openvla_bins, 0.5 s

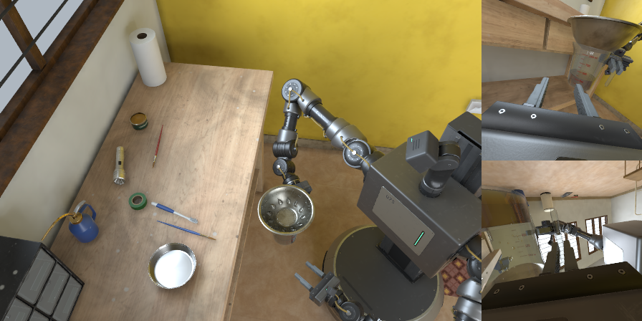R 257 204 1551, 39 83 -39, 92 -32 24, 10. L 225 395 1442, -69 -52 51, 72 -58 38, 50. Camera 2104, -6 -60 -80

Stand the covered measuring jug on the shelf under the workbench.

128 134 137 128 128 128 1 129 134 137 128 128 128 115
